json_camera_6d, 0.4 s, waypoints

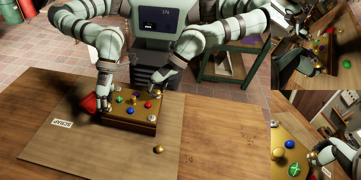R -91 49 583, 2 71 71, -32 67 -67, 18, tips 14 24 104, 20 54 105, 4 55 105. L 79 6 622, 3 71 70, 89 -34 31, 18, tips 12 -24 104, 20 -55 105, 6 -55 104. Base. Camera 558, -2 -71 -70
{"right": {"position": [-0.091, 0.049, 0.583], "rotation": [0.949, 0.213, -0.234, -0.316, 0.673, -0.669], "gripper": 0.018, "thumb": [0.014, 0.024, 0.104], "index": [0.020, 0.054, 0.105], "middle": [0.004, 0.055, 0.105]}, "left": {"position": [0.079, 0.006, 0.622], "rotation": [-0.461, -0.614, 0.641, 0.887, -0.340, 0.312], "gripper": 0.018, "thumb": [0.012, -0.024, 0.104], "index": [0.020, -0.055, 0.105], "middle": [0.006, -0.055, 0.104]}, "base": [0.000, 0.000, 0.000]}

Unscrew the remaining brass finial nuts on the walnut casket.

{"right": {"position": [-0.093, 0.050, 0.584], "rotation": [0.848, -0.384, 0.366, 0.530, 0.592, -0.607], "gripper": 0.003, "thumb": [0.013, 0.039, 0.099], "index": [0.018, 0.045, 0.103], "middle": [0.005, 0.047, 0.102]}, "left": {"position": [0.078, 0.006, 0.622], "rotation": [-0.977, -0.134, 0.167, 0.213, -0.690, 0.691], "gripper": 0.002, "thumb": [0.014, -0.039, 0.100], "index": [0.019, -0.046, 0.102], "middle": [0.005, -0.049, 0.103]}, "base": [0.000, 0.000, 0.000]}
